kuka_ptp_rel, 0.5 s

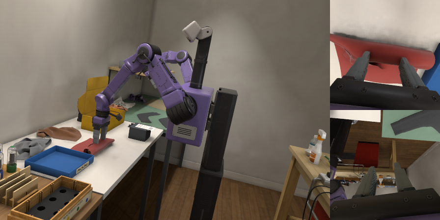R joints 154 34 -7 75 80 148 -91, 381 -513 298, -65 -4 -75, 22 -96 -14, 40. L joints 142 -13 12 106 16 -41 22, 473 123 63, 0 0 -100, 2 100 0, 66. Torso joints 709. Base. Camera -79 1309 554, 19 -96 -22, -96 -23 17

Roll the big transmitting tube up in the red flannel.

L: PTP_REL {A1 -0.10, A2 -0.09, A3 0.06, A4 0.39, A5 -0.10, A6 0.59, A7 -0.13}
